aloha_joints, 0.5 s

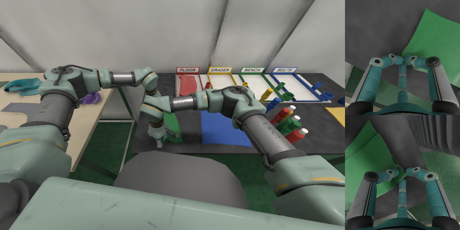R joints 79 -4 -98 98 -132 106 122, 346 105 837, -6 -5 -100, -62 78 0, 19, tips 0 -18 145, 15 9 146, -15 9 146. L joints 85 34 -102 90 -122 85 -73, 553 180 836, 9 -3 -100, -28 -96 0, 3, tips 0 13 142, 7 -3 140, -8 -4 141. Torso joints 354. Base. Head 8 52. Camera 100 12 1381, 61 9 -79, 14 -99 0
[1.486, 0.590, -1.777, 1.575, -2.137, 1.480, -1.266, 0.02, 0.000, 0.013, 0.142, 0.007, -0.003, 0.140, -0.008, -0.004, 0.141, 1.376, -0.078, -1.703, 1.715, -2.296, 1.845, 2.126, 0.14, 0.000, -0.018, 0.145, 0.015, 0.009, 0.146, -0.015, 0.009, 0.146, 0.354, 0.000, 0.000, 0.000, 0.141, 0.908]

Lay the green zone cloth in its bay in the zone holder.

[1.484, 0.575, -1.779, 1.578, -2.145, 1.483, -1.247, 0.00, 0.000, 0.001, 0.136, -0.008, 0.004, 0.131, 0.008, 0.004, 0.131, 1.372, -0.057, -1.705, 1.719, -2.294, 1.835, 2.114, 0.00, 0.000, -0.012, 0.146, 0.009, 0.005, 0.147, -0.009, 0.005, 0.147, 0.354, 0.000, 0.000, 0.000, 0.140, 0.908]
